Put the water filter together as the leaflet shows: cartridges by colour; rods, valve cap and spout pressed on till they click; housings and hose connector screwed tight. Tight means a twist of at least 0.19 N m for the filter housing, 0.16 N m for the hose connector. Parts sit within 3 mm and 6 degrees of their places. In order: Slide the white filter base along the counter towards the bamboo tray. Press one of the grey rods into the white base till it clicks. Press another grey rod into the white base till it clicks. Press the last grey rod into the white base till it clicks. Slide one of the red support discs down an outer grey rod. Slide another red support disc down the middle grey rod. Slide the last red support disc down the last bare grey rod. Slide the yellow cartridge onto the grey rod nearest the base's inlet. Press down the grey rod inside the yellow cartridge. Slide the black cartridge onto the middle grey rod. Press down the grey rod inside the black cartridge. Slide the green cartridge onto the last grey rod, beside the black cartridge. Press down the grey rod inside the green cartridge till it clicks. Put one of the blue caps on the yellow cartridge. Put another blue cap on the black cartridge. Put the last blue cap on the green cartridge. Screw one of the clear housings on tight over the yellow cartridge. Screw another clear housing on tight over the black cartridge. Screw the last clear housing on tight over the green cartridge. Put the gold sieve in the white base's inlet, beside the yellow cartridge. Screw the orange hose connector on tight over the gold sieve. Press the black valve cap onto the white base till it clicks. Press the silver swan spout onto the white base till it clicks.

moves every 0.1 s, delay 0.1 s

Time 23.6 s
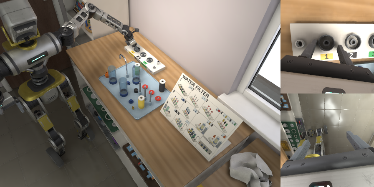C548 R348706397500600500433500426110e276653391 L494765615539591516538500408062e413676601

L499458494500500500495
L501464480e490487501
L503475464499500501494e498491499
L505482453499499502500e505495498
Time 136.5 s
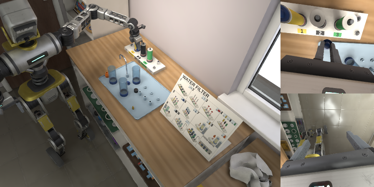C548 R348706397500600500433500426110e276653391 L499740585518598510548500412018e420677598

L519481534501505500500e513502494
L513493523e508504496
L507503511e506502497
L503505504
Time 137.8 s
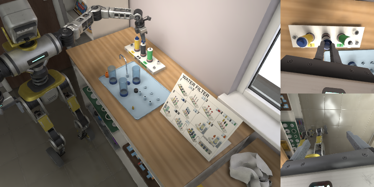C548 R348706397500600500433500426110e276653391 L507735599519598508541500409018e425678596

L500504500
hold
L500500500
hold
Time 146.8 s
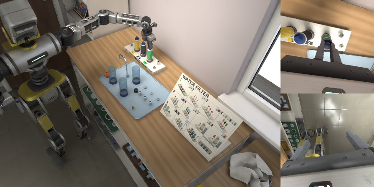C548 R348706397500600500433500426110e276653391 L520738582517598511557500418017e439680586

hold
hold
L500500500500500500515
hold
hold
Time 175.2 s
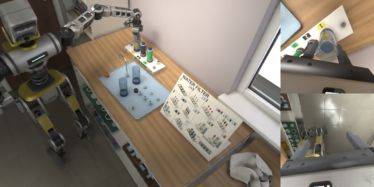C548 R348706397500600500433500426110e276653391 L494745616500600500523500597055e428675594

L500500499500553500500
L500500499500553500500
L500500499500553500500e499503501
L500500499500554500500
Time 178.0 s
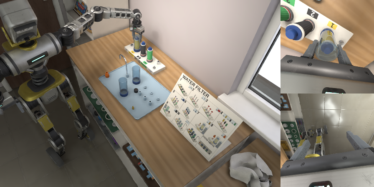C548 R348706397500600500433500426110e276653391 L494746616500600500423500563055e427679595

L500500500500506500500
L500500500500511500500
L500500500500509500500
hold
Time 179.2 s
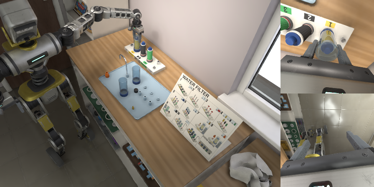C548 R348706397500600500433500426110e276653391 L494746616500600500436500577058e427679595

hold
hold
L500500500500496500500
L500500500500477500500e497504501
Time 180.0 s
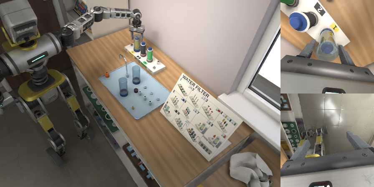C548 R348706397500600500433500426110e276653391 L494746616499600500403499526068e427679595

L500483500500488499500
L500475500500498500500
L499470498
L498468491500498500500
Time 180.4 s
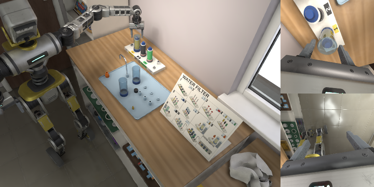C548 R348706397500600500433500426110e276653391 L494737616500600500400500507068e426677595

L496471480500495500500e489495505
L494481465500492500500e487499507
L492491454500489500503e486499507
L490496449500487501500
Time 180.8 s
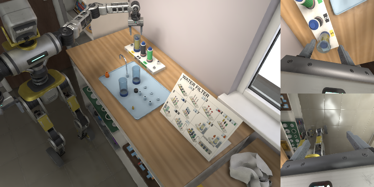C548 R348706397500600500433500426110e276652391 L492727605501600500400501498068e421675598

L490496448499487501500
L491496448499488500500
L491497448499488500500
L490498448499487500500
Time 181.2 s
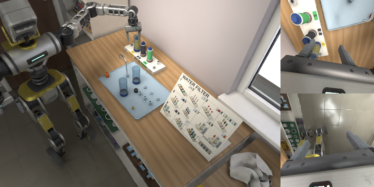C548 R348706397500600500433500426110e276652391 L488725583501600501402501479071e418674599

L490499448499487501500
L491500449499487501500e513504494
L491502449500487500500e517507492
L491503450500487500500
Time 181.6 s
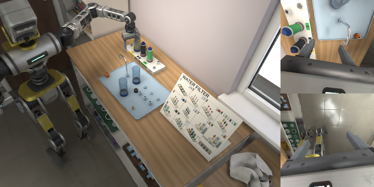C548 R348706397500600500433500426110e276653391 L484725561500600500408500460071e421674598

L491504450499487500500
L491507450499487500500
L491509450499488500500
L491511451500488501500
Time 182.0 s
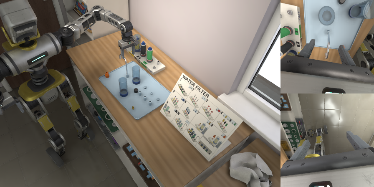C548 R348706397500600500433500426110e276653391 L480727539500600500418501443071e430676593

L491512451500487501500
L491514451500487500500
L491515452499487499500
L491515454499488500500
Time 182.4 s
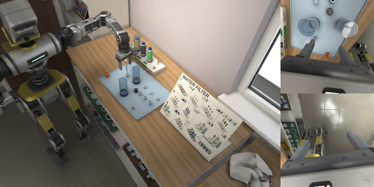C548 R348706397500600500433500426110e276653391 L476733517500600501430500429071e442681583

L492514458500489500500
L495512468500491500500
L496508479499494500500
L498503490
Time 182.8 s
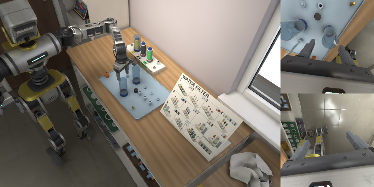C548 R348706397500600500433500426110e276653391 L473738501500600500441500419071e452687571

L499501497
L500500500500500500500
hold
L500502500
L500514501e500498500
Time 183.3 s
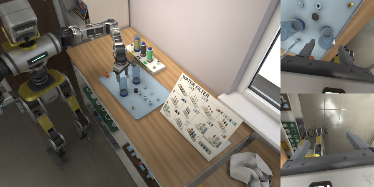C548 R348706397500600500433500426110e276653391 L472739500500600500442500419071e453688569

L500526501
L500528501
L499526501
L500516500
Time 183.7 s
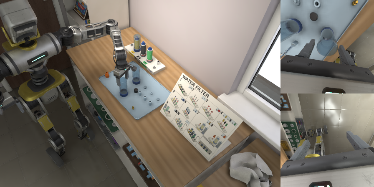C548 R348706397500600500433500426110e276653391 L472749500500600500442500419071e453688569

L500507500
L500502500
hold
L500500500500500500474
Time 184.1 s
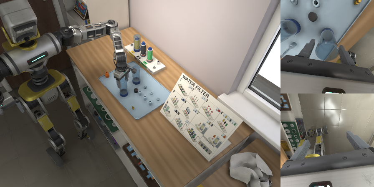C548 R348706397500600500433500426110e276653391 L472752500500600500442500419071e453689569

hold
hold
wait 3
L500496500
L500490500
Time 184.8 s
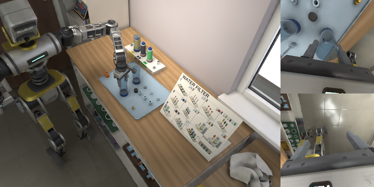C548 R348706397500600500433500426110e276653391 L472752500500600500442500419055e453689569

L500474500
L500459500
L500451501500499500500
L498450504500498500500
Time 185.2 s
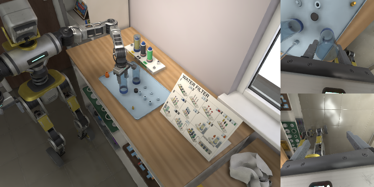C548 R348706397500600500433500426110e276653391 L472742500500600500442500419055e452687570

L495454510500496500500
L492461516501493500500
L488469525501489501500
L484476532500486501500
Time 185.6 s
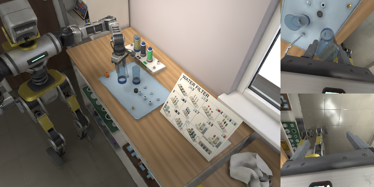C548 R348706397500600500433500426110e276653391 L470722504501600500447500415055e451683572

L481481538500483500500
L479484541500482500500
L480485542500482500500
L483486541500481501500
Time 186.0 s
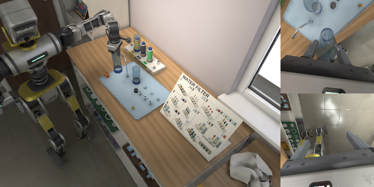C548 R348706397500600500433500426110e276653391 L463713520501600500469500405055e440679585

L487488540501481501500
L492489540501482500500
L498490539500482500500e462489518
L503492538500481500500e462481514
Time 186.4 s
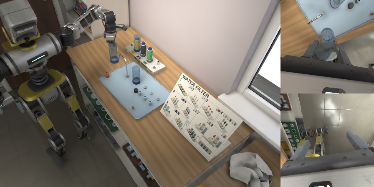C548 R348706397500600500433500426110e276653391 L457707538500600500497500400055e423676597

L509494537500481500500e466476509
L515495537501482500500e473474504
L521497536501482500500e482473499
L526499535500481500500e493481497
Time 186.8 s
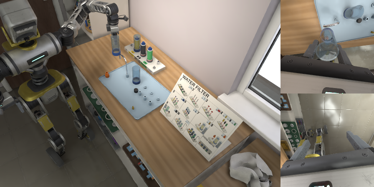C548 R348706397500600500433500426110e276653391 L460704554500600500525500403055e409667601

L531500534500481499500e504492497
L535502533500482499500e513498496
L537503533501482500500e518501495
L537503533501482500500e521504494
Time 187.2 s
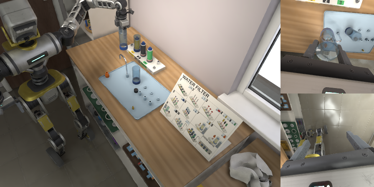C548 R348706397500600500433500426110e276653391 L473704569500600499551499414055e409662600

L537503533501481499500
L537503533501481499500
L537502532500482500500
L536502531500482500500
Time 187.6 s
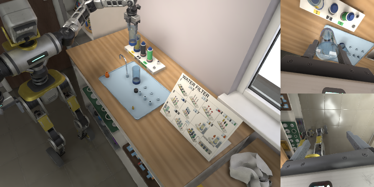C548 R348706397500600500433500426110e276653391 L489705584500600500573500432055e419663596

L531503527501485499500
L526503521501488499500
L522503518501489500500e528522482
L514509512500492500500
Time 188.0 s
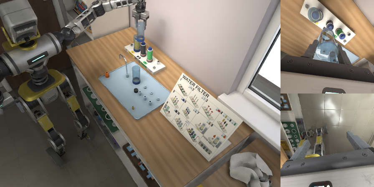C548 R348706397500600500433500426110e276653391 L502706596500600500587500450055e432668590

L508513506500496500500
L504508503
hold
L500500499
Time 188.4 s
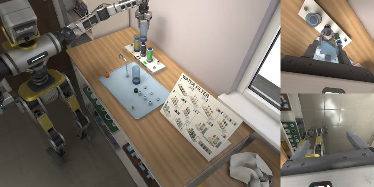C548 R348706397500600500433500426110e276653391 L507710599500600500590500457055e438674586

hold
hold
L500504500
L501509500
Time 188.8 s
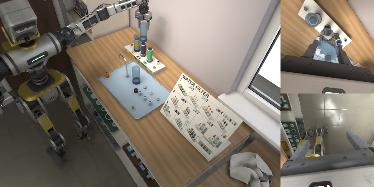C548 R348706397500600500433500426110e276653391 L507710599500600500590500457055e438673586

L500511499
L500511499
L500515500
L500522500
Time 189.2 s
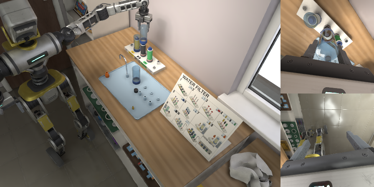C548 R348706397500600500433500426110e276653391 L507714599500600500590500457055e437673587

L499530500
L499535500
L500537501
L500536500
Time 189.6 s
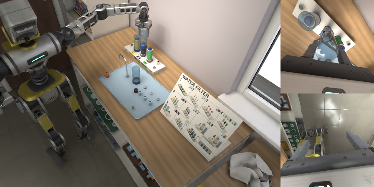C548 R348706397500600500433500426110e276653391 L507727599500600500590500457055e435672589

L500531500
L499525500
L500516500
L500508500
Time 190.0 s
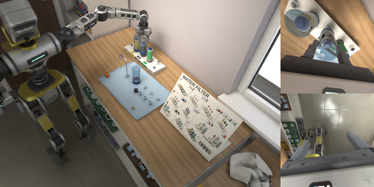C548 R348706397500600500433500426110e276653391 L507741599500600500590500457055e436674588

L500503500
hold
hold
L499500500500500500504
L499500500500503500500
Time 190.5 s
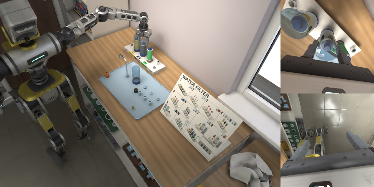C548 R348706397500600500433500426110e276653391 L507743599500600500590500457055e437675588

L499500500500521500500
L500500500500541500500
L500500500500550500500
L500500500500552500500
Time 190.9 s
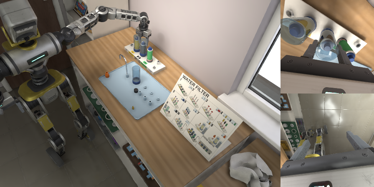C548 R348706397500600500433500426110e276653391 L507743599500600500573500432055e437675588

L500500500500552500500
L500500500500552500500
L500501500500552500500
L500501499500552500500
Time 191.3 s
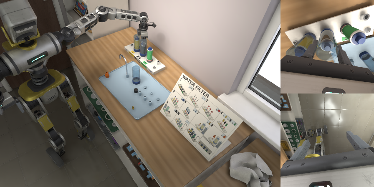C548 R348706397500600500433500426110e276653391 L507743599500600500504500400055e437675588

L500501499500552500500
L500501499500552500500e499504501
L500501499500552500500
L500501499500552500500
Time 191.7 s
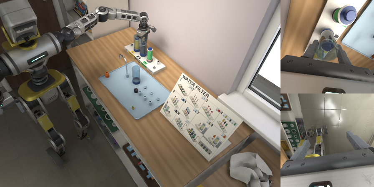C548 R348706397500600500433500426110e276653391 L507743599500600500433500426055e437676588

L500501499500552500500
L499501499500552500500
L499501499500552500500
L499500499500552500500
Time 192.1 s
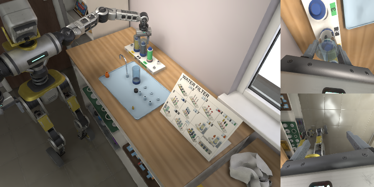C548 R348706397500600500433500426110e276653391 L507743599500600500400500494055e437676588

L499500499500552500500
L499500499500552500500
L499501499500552500500
L499501499500549500510
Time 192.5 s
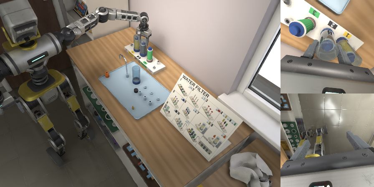C548 R348706397500600500433500426110e276653391 L507743599500600500425500566055e437676588

L499501499500532500507
L499500499500510499500
L499499501500481499500
L500500501500457500500
